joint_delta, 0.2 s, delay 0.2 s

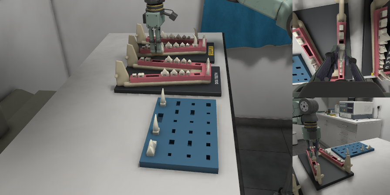R joints 59 99 -80 93 -80 100 -134, 745 -109 119, 0 0 -100, -18 -98 0, 19. Torso joints 618. Camera 599 960 538, 16 -84 -52, -99 -15 -7

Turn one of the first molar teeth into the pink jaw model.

R506475475517476475509494
